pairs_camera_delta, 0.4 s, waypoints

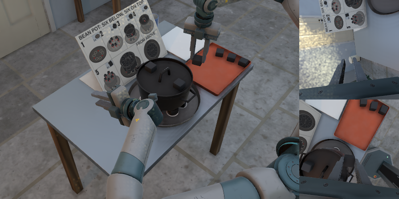R 196 -170 1285, 0 67 74, 92 29 -27, 37. L -180 -4 1104, -68 -18 71, 30 82 49, 28. Base. Camera 1040, 0 -67 -74

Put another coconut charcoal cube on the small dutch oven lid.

R: position x=-117 y=+72 z=-59 rotation rx=-0.4 ry=-6.2 rz=-6.5 grip=-37 | L: position x=+0 y=+0 z=+0 rotation rx=+0.0 ry=+0.0 rz=+0.1 | base forward=+0 left=+0 turn_left=+0.0
